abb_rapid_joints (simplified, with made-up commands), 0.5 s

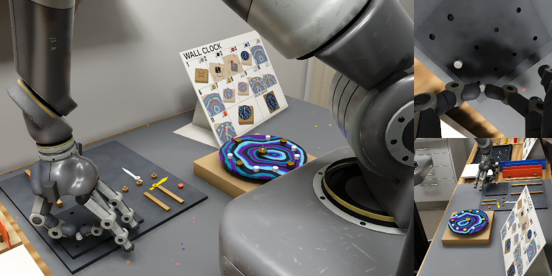R joints -49 44 -26 111 21 40 120, 496 221 42, -3 -4 -100, -61 -79 5, 5, tips 0 -16 158, 30 97 176, 0 12 160, -30 97 176. Torso joints 797. Base. Camera -107 379 529, 71 -55 -44, -62 -79 -1
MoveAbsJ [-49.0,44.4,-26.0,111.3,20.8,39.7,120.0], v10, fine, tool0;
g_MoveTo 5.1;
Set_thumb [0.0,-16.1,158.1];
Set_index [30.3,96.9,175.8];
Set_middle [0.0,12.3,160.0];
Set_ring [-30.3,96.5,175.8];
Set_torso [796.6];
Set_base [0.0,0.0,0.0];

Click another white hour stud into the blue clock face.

MoveAbsJ [-38.8,38.9,-29.6,117.0,19.5,39.8,111.5], v300, fine, tool0;
g_MoveTo 0.0;
Set_thumb [0.0,-12.2,156.1];
Set_index [30.3,97.2,175.7];
Set_middle [0.0,6.9,157.1];
Set_ring [-30.3,94.9,176.5];
Set_base [0.0,-0.1,0.0];
